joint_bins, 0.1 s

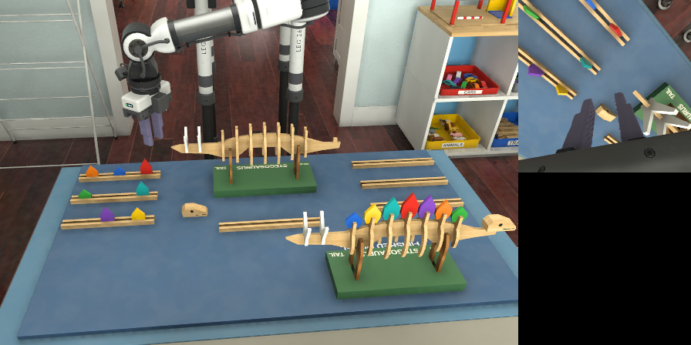R joints -20 105 98 106 77 79 38, 650 -264 184, 0 0 -100, -84 54 0, 26. Torso joints 660. Base. Camera 1569 -99 739, -81 7 -59, 8 100 1

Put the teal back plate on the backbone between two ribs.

134 126 132 123 130 126 114 61 128 128 128 128
